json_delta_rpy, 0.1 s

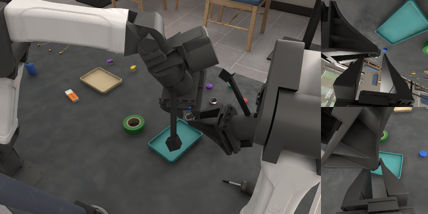R 300 -111 118, -6 87 -48, 100 6 -2, 23. L 296 -102 128, 54 -13 -83, -8 97 -21, 38. Camera -143 -254 580, 66 34 -67, 43 -90 -4

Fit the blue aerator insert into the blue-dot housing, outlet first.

{"right": {"grip": 0.17}, "left": {"position": {"x": 1.1, "y": 1.5, "z": 7.5}, "rotation": {"roll": 0.2, "pitch": -0.2, "yaw": -0.6}, "grip": 0.50}}
